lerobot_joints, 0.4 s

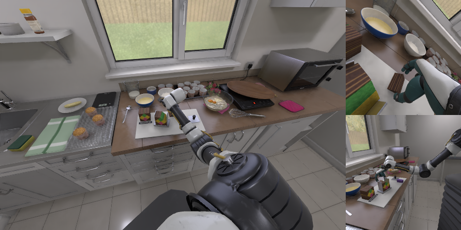R joints 28 28 81 12 -76 22, 557 -468 961, 0 0 -100, 89 -46 0, 67, tips 15 6 125, 23 88 125, 6 88 126, -10 40 66, -21 39 59. Torso joints 419. Base. Head -40 43. Camera 58 -58 1527, 55 -47 -69, -64 -77 0
{"j1.pos": 28.0, "j2.pos": 27.8, "j3.pos": 81.4, "j4.pos": 12.0, "j5.pos": -75.7, "j6.pos": 22.3, "grip.pos": 70, "thumb_x.pos": 15.1, "thumb_y.pos": 5.6, "thumb_z.pos": 124.6, "index_x.pos": 23.5, "index_y.pos": 87.7, "index_z.pos": 125.3, "middle_x.pos": 6.2, "middle_y.pos": 88.1, "middle_z.pos": 125.6, "ring_x.pos": -9.6, "ring_y.pos": 40.3, "ring_z.pos": 65.9, "little_x.pos": -21.2, "little_y.pos": 38.7, "little_z.pos": 59.4, "t1.pos": 419.1, "forward.pos": 0.0, "left.pos": 0.0, "turn_left.pos": 0.0, "pan.pos": -40.0, "tilt.pos": 43.2}

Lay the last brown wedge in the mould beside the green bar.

{"j1.pos": 26.8, "j2.pos": 26.9, "j3.pos": 79.1, "j4.pos": 10.7, "j5.pos": -72.2, "j6.pos": 22.2, "grip.pos": 71, "thumb_x.pos": 15.3, "thumb_y.pos": 5.8, "thumb_z.pos": 124.6, "index_x.pos": 23.5, "index_y.pos": 87.9, "index_z.pos": 125.3, "middle_x.pos": 6.1, "middle_y.pos": 88.5, "middle_z.pos": 125.8, "ring_x.pos": -9.6, "ring_y.pos": 40.3, "ring_z.pos": 66.0, "little_x.pos": -21.0, "little_y.pos": 38.6, "little_z.pos": 59.4, "t1.pos": 419.1, "forward.pos": 0.0, "left.pos": 0.2, "turn_left.pos": 0.0, "pan.pos": -40.0, "tilt.pos": 43.2}
